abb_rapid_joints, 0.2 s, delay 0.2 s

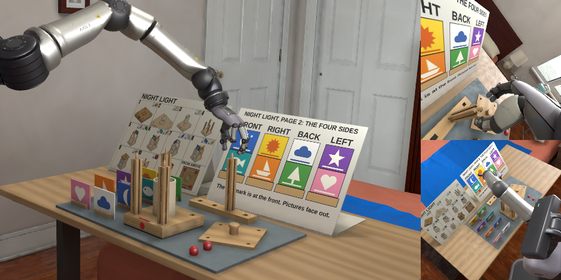R joints 121 18 -40 76 -17 -41 92, 423 -558 196, 0 0 -100, -40 -92 0, 41, tips 12 13 104, 20 67 105, 5 66 105, -8 34 55. Torso joints 824. Base. Camera -1076 -964 526, 94 29 -20, 31 -95 4
MoveAbsJ [121.3,17.8,-39.8,75.9,-17.5,-40.6,91.9], vmax, fine, tool0;
g_MoveTo 41.3;
Set_thumb [12.4,12.5,104.5];
Set_index [19.5,66.6,105.3];
Set_middle [5.3,66.3,105.4];
Set_ring [-8.1,34.1,54.9];
Set_torso [824.4];
Set_base [0.0,0.0,0.0];

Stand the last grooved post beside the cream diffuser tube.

MoveAbsJ [120.5,18.1,-39.8,75.1,-17.3,-40.6,92.1], vmax, fine, tool0;
g_MoveTo 41.2;
Set_thumb [12.4,12.6,104.5];
Set_index [19.3,66.5,105.0];
Set_middle [5.3,66.6,105.3];
Set_ring [-8.1,34.1,54.5];
Set_base [-0.2,-0.1,0.0];
